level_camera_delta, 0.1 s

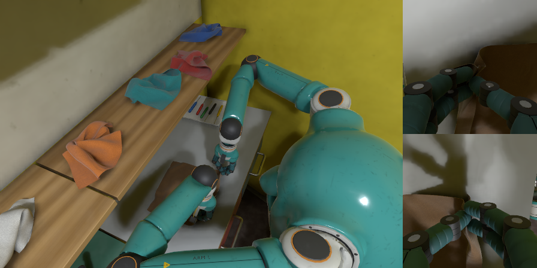R 29 781 564, -11 99 4, 90 12 -42, 0, tips 0 -8 146, 12 2 147, -12 4 147. L -60 780 382, -12 99 5, -90 -13 42, 0, tips 0 8 146, 12 -5 147, -12 -3 148. Base. Camera 1659, -5 71 70, 100 7 0

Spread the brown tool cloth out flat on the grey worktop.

R499504501500500500501t500508496i500493497m500493497 L498504501t500491496i500507497m500508497 B500500500
